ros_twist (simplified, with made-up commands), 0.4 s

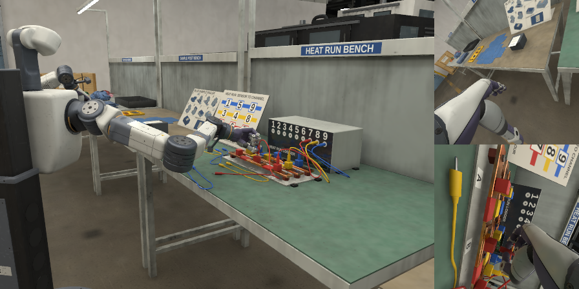R 350 -779 904, -28 -84 -47, 94 -34 5, 0, tips 18 35 106, 19 57 108, 7 45 63, -10 43 56, -22 42 51. L 582 128 1003, 0 0 -100, -100 0 0, 96, tips 15 12 123, 21 -106 124, 4 -106 125, -13 -107 122, -28 -104 102. Base. Camera -1006 -824 1252, 96 16 -23, 16 -99 0

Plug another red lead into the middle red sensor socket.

right_twist: {linear: {x: 0.003, y: 0.009, z: 0.000}, angular: {x: 0.00, y: 0.00, z: 0.00}}
right_gripper: {position: 0.000}
right_thumb: {thumb_x: 0.000, thumb_y: 0.000, thumb_z: 0.000}
right_index: {index_x: 0.000, index_y: 0.000, index_z: 0.000}
right_middle: {middle_x: 0.000, middle_y: 0.000, middle_z: 0.000}
right_ring: {ring_x: 0.000, ring_y: 0.000, ring_z: 0.000}
right_little: {little_x: 0.000, little_y: 0.000, little_z: 0.000}
left_twist: {linear: {x: 0.000, y: 0.000, z: 0.000}, angular: {x: 0.00, y: 0.00, z: 0.00}}
left_gripper: {position: 0.096}
left_thumb: {thumb_x: 0.000, thumb_y: 0.000, thumb_z: 0.000}
left_index: {index_x: 0.000, index_y: 0.000, index_z: 0.000}
left_middle: {middle_x: 0.000, middle_y: 0.000, middle_z: 0.000}
left_ring: {ring_x: 0.000, ring_y: 0.000, ring_z: 0.000}
left_little: {little_x: 0.000, little_y: 0.000, little_z: 0.000}
cmd_vel: {linear: {x: 0.000, y: 0.000}, angular: {z: 0.000}}
